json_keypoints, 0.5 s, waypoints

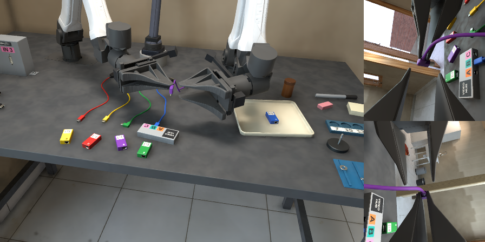R 369 168 118, 65 76 -8, 8 3 100, 8. L 373 205 113, 60 -79 -10, -17 0 -99, 35. Camera 983 344 445, -81 -18 -56, -25 97 4
{"right": {"points": [291.7, 76.6, 127.2, 368.0, 167.3, 104.3, 370.3, 168.1, 131.8]}, "left": {"points": [300.9, 300.5, 125.0, 368.2, 205.2, 85.7, 377.4, 205.2, 139.9]}}

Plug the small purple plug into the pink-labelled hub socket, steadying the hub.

{"right": {"points": [302.0, 53.5, 124.1, 365.5, 152.9, 99.9, 363.3, 157.1, 119.3]}, "left": {"points": [311.1, 291.7, 139.7, 367.6, 204.0, 74.4, 392.0, 200.4, 123.6]}}
